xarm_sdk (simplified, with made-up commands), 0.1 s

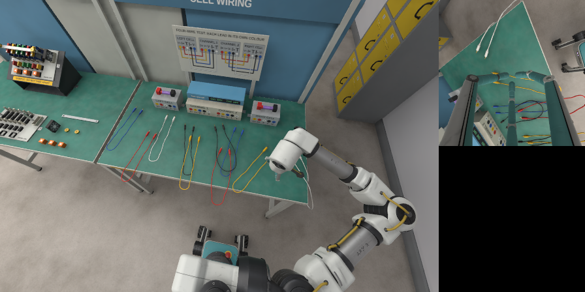R 494 -191 178, 27 -15 -95, -50 82 -28, 17, tips 0 -14 199, 13 8 199, -13 8 199. Base. Camera 124 5 987, 47 10 -88, 20 -98 0
arm.set_servo_cartesian([493.7, -190.6, 178.3, -163.8, 8.5, -145.9])
arm.set_gripper_position(81)
arm.move_thumb(0.0, -13.9, 199.3)
arm.move_index(13.0, 7.6, 199.4)
arm.move_middle(-13.0, 7.7, 199.4)
base.move(0.0, 0.0, 0.0)

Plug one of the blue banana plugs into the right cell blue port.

arm.set_servo_cartesian([500.5, -183.3, 177.1, -163.6, 9.0, -144.4])
arm.set_gripper_position(87)
arm.move_thumb(0.0, -15.4, 199.8)
arm.move_index(13.4, 7.6, 199.9)
arm.move_middle(-13.1, 8.1, 199.9)
